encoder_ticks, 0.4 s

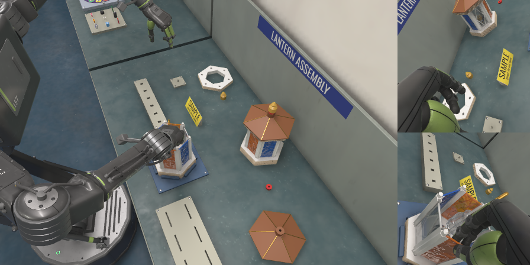R joints 92 43 -109 93 115 -37 -40, 501 -107 919, 4 4 -100, 26 96 5, 0, tips 15 41 124, 24 53 126, 6 54 125, -10 43 56, -22 42 51. L joints 104 74 -106 101 96 -50 -4, 499 339 1011, 0 0 -100, -87 50 0, 53, tips 15 -6 127, 18 -90 127, 5 -56 109, -10 -40 66, -22 -39 59. Torso joints 443. Base. Camera 547 -664 1731, 6 60 -80, 100 -10 0
3090,2535,804,3108,3354,1632,1590,0,15,41,124,24,53,126,6,54,125,-10,43,56,-22,42,51,3234,2889,841,3203,3137,1482,2002,53,15,-6,127,18,-90,127,5,-56,109,-10,-40,66,-22,-39,59,443,0,0,2048

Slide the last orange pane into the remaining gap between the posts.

3087,2534,802,3105,3354,1633,1588,0,18,55,119,22,45,123,6,48,122,-10,43,56,-21,42,51,3234,2888,841,3202,3138,1482,2002,96,15,12,123,24,-106,125,6,-107,125,-10,-40,66,-21,-39,59,443,0,0,2048
